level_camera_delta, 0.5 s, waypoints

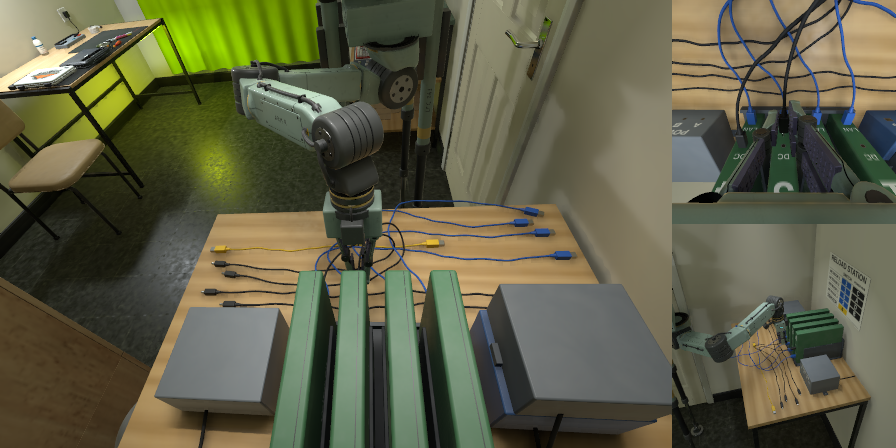R -14 467 312, -1 99 -16, 100 0 -7, 12. Camera 592, -8 74 67, 99 11 0

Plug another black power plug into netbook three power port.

R499500494500500500488
